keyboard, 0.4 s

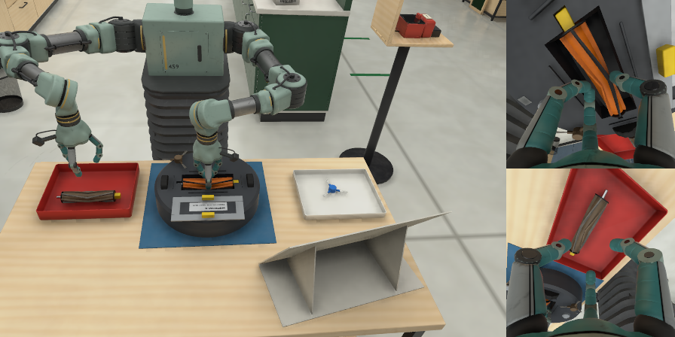R -462 773 890, 0 100 0, -10 0 100, 66, tips 0 -41 147, 35 20 147, -35 20 147. L -91 832 923, 0 100 3, 12 3 -99, 20, tips 0 40 146, 6 -5 146, -4 -5 147. Base. Camera 1720, 4 65 76, 100 -6 0

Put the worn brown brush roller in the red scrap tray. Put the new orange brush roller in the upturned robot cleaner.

L> f3 l1
